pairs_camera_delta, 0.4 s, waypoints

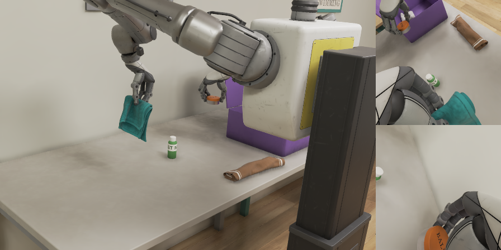R 108 -110 1779, 4 76 64, -96 -14 23, 49, tips 13 19 134, 24 84 135, 6 85 135, -11 79 132. L -172 -81 1484, -23 97 5, -65 -12 -75, 6, tips 17 -42 133, 25 -64 135, 7 -64 136, -12 -60 132. Base. Camera 667, 7 -95 -31

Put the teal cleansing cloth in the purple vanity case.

R: position x=-1 y=+0 z=-1 rotation rx=+0.1 ry=+0.0 rz=-0.1 grip=-15 thumb thumb_x=-1 thumb_y=+17 thumb_z=-3 index index_x=+0 index_y=-10 index_z=-2 middle middle_x=+0 middle_y=-6 middle_z=-1 ring ring_x=+0 ring_y=+0 ring_z=+0 | L: position x=-1 y=+0 z=-1 rotation rx=+0.1 ry=+0.1 rz=-0.1 grip=-6 thumb thumb_x=+1 thumb_y=-17 thumb_z=-6 index index_x=-2 index_y=+12 index_z=-5 middle middle_x=-1 middle_y=+7 middle_z=-3 ring ring_x=+0 ring_y=+3 ring_z=-1 | base forward=-26 left=-73 turn_left=+0.1
